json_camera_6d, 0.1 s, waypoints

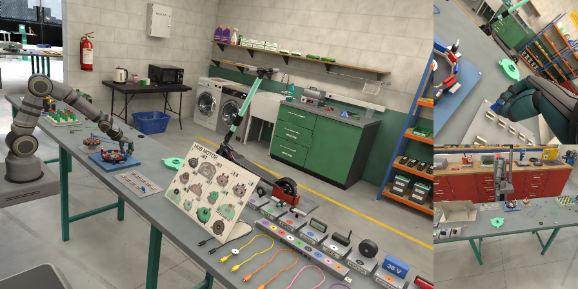R -476 50 1590, -11 93 36, 80 -13 59, 0, tips 13 34 104, 20 46 105, 5 46 105. Base. Camera 773, 15 -93 -34
{"arm": {"position": [-0.476, 0.050, 1.590], "rotation": [-0.593, -0.353, 0.723, 0.797, -0.134, 0.588], "gripper": 0.000, "thumb": [0.013, 0.034, 0.104], "index": [0.020, 0.046, 0.105], "middle": [0.005, 0.046, 0.105]}, "base": [0.000, 0.000, 0.000]}

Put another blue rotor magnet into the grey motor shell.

{"arm": {"position": [-0.548, 0.023, 1.634], "rotation": [-0.570, -0.362, 0.737, 0.814, -0.128, 0.567], "gripper": 0.000, "thumb": [0.015, 0.053, 0.095], "index": [0.018, 0.036, 0.101], "middle": [0.005, 0.037, 0.101]}, "base": [0.000, 0.000, -0.001]}
